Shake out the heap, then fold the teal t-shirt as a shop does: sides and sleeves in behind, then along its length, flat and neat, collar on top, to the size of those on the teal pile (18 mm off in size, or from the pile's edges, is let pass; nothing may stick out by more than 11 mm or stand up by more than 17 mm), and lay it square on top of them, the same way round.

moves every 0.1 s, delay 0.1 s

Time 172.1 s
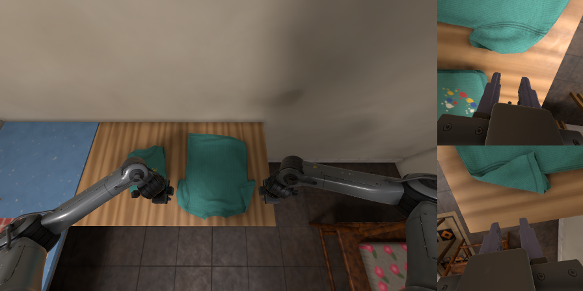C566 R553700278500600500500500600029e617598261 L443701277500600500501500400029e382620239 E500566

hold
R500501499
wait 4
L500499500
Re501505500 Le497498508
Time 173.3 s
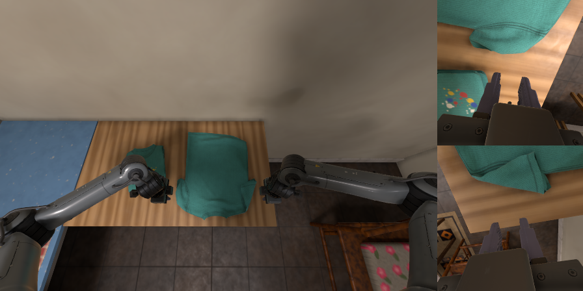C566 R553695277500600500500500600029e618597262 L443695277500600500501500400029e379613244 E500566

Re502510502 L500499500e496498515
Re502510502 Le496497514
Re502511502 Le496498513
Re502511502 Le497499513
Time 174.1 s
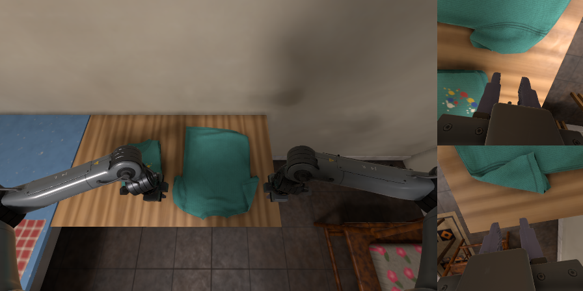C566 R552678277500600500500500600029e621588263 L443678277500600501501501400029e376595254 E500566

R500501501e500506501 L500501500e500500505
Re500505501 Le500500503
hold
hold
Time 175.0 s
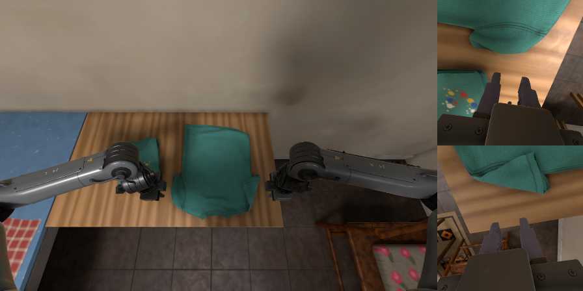C566 R552674277500600500500500600029e621586263 L443673277500600500501500400029e375590256 E500566

R500500495 L500501496 B504500500
R500500495 L500501494 B506500500
R500500493 L500500492 B508500500
R500500489 L500500490 B510500500
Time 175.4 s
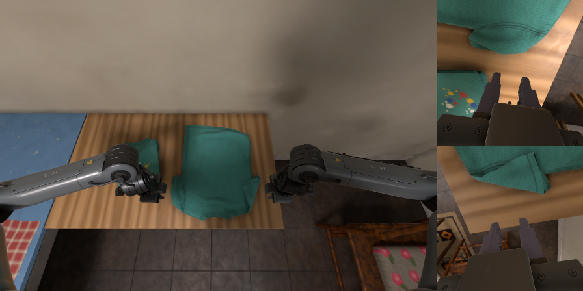C566 R552674275500600500500500600029e621586262 L443674274500600500501500400029e375590255 E500566

R500500488 L500500489 B512500500
R500500488 L500500488 B513500500
R500501487 L500500486 B514500500
R501501485 L500500485 B515500500
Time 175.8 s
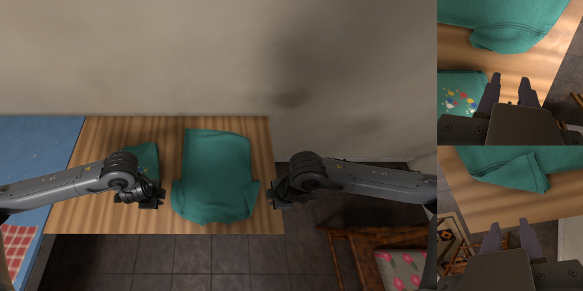C566 R552674269500600500500500600029e622587261 L443674269500600500501500400029e374591253 E500566

R501500485 L500500485e498498499 B515500500
R500500485 L500500485 B515500500
R499500485 L499500485 B515500500
R500500486 L500500486 B514500500
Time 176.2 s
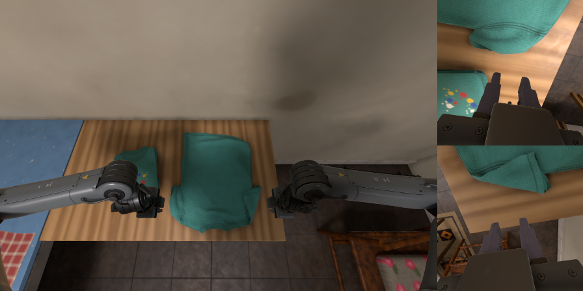C566 R553673262500600500500500600029e623588260 L443673262500600501501501400029e373590252 E500566

R500500488 L500500487 B513500500
R500500488 L500500488 B512500500
R500500489 L500500490 B511500500
R500500491 L500501491e501498501 B509500500
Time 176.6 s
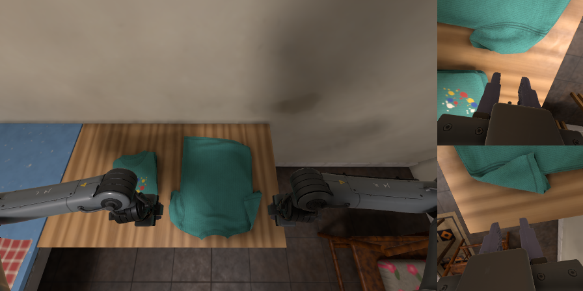C566 R553673257500600500500500600029e623589259 L443673257500600500501500400029e372591251 E500566

R500500493 L500501493 B507500500
R500500495 L500500496 B504500500
L500500498 B502500500
hold
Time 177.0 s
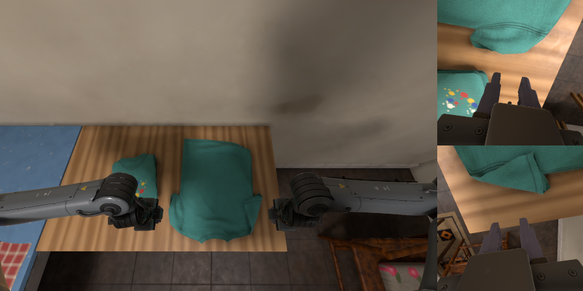C566 R553673255500600500500500600029e623589259 L443673255500600500501500400029e372590251 E500566

hold
R500500500 L500500500 B500499500
B500491500
B500477500
B500468500
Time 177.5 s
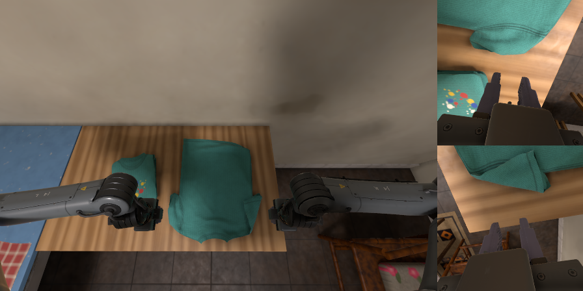C566 R552673255499600500500500600029e624589259 L442673255500600500501500400029e372590251 E500566

B500471500
B500485500
hold
hold
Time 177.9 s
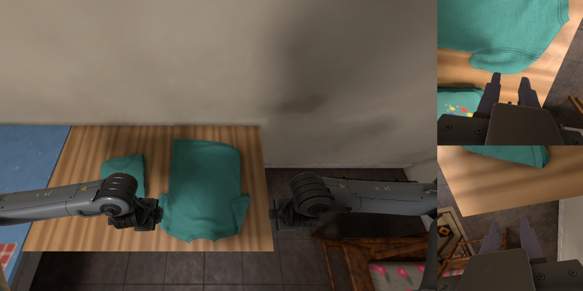C566 R553673255500600500500500600029e623589259 L443673255500600500501500400029e372590251 E500566

hold
hold
hold
R495501511500507500503e495495507 L510501500500507500505e511501514
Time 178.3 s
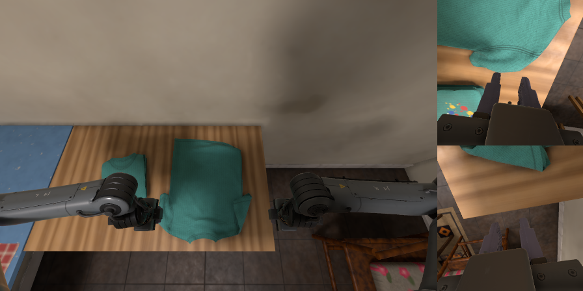C566 R553673255500600500500500600029e623589259 L443673255500600500501500400029e372590251 E500566

R491502521500513500500e491490514 L521502500499515501500e523501530
R491501526500515500500e489487516 L524502501499517501500e529500533
R491502524499515501500e489487515 L523502499499517501500e530498530
R490503524499515501500e489487514 L523502499499517501500e532496530
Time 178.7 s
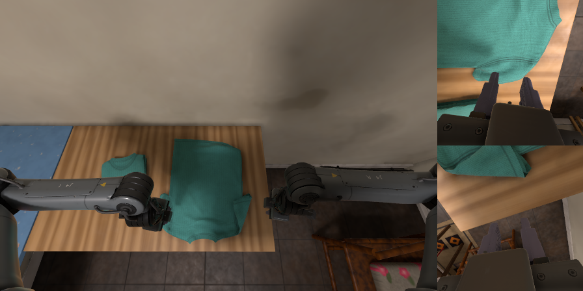C566 R549674265499600499522501598032e619584266 L453674255499600499476499403034e384590265 E500566

R490502525500515500500e488488514 L524502500500516501500e533493530
R490501525500515500500e487488514 L524502500500517501500e534491528
R490502524500515501500e487488513 L523502500499517501500e535490524
R490502524500515501500e488493510 L523502500499516501500e535490522
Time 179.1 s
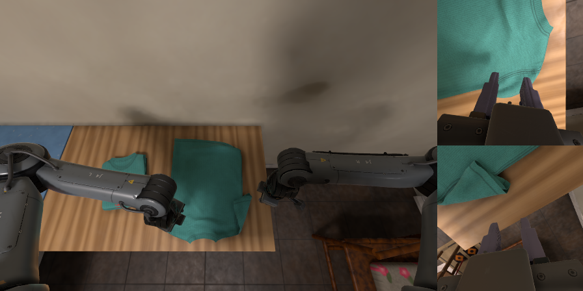C566 R544675276499600499544501590032e613579272 L463675255497600499452498412034e399587277 E500566

R490502524500515500500 L524502500499516501500e537489520
R490502524500515500500 L524502499499517501500e537488518
R490502525500515501500 L523502500499517501500e537487515
R490502524500515501500 L523502500499517501500e537486513
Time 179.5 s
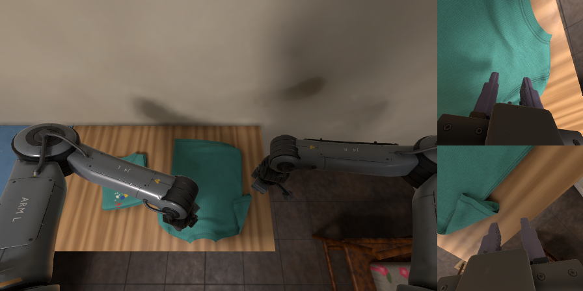C566 R540676287498600499564502577032e607579276 L474676254495600499431495428034e416582285 E500566

R490502524500515500500 L524502500499517500500e539484510
R490502524500515500500 L523502500499516500500e539484507
R490502524500515501500 L523502500499516501500e534491505
R491503524500515501500 L523502500499517501500
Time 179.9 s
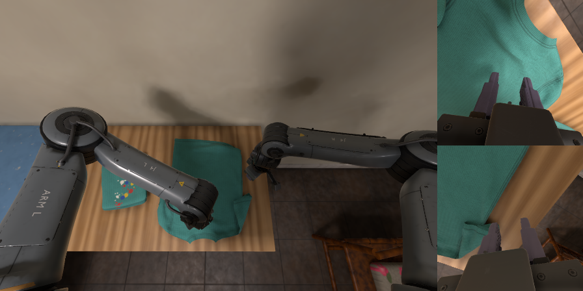C566 R535677298497600499580503560032e602580279 L484677255493600499415494448034e433576289 E500566

R491503525500515500500 L523502500499517501500
R490502525500515500500 L523502500500516501500
R490502524500515501500 L524503500499516501500
R492508519500514501500 L529508500499517501500
